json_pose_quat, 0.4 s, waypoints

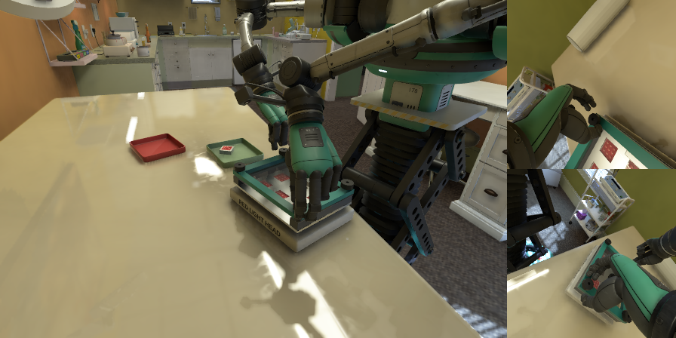R 356 -101 98, 0 -1 -100, -14 99 -1, 36, tips 15 21 124, 24 72 126, 6 72 125, -10 40 66, -21 39 60. L 486 95 97, 0 1 -100, -48 -88 0, 37, tips 15 -21 124, 23 -73 125, 7 -73 125, -10 -40 66, -21 -40 59. Base. Camera 780 372 380, -51 -72 -47, -82 58 1
{"right": {"position": [0.356, -0.101, 0.098], "rotation": [0.000, 0.069, -0.998, 0.003], "gripper": 0.036, "thumb": [0.015, 0.021, 0.124], "index": [0.024, 0.072, 0.126], "middle": [0.006, 0.072, 0.125], "ring": [-0.010, 0.040, 0.066], "little": [-0.021, 0.039, 0.060]}, "left": {"position": [0.486, 0.095, 0.097], "rotation": [0.002, -0.969, 0.248, 0.002], "gripper": 0.037, "thumb": [0.015, -0.021, 0.124], "index": [0.023, -0.073, 0.125], "middle": [0.007, -0.073, 0.125], "ring": [-0.010, -0.040, 0.066], "little": [-0.021, -0.040, 0.059]}, "base": [0.000, 0.000, 0.000]}

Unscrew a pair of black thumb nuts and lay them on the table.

{"right": {"position": [0.355, -0.100, 0.097], "rotation": [-0.001, -0.137, -0.991, -0.003], "gripper": 0.037, "middle": [0.006, 0.072, 0.126], "little": [-0.022, 0.039, 0.060]}, "left": {"position": [0.484, 0.094, 0.097], "rotation": [-0.001, -0.874, 0.487, 0.004], "gripper": 0.036, "index": [0.023, -0.074, 0.125]}}
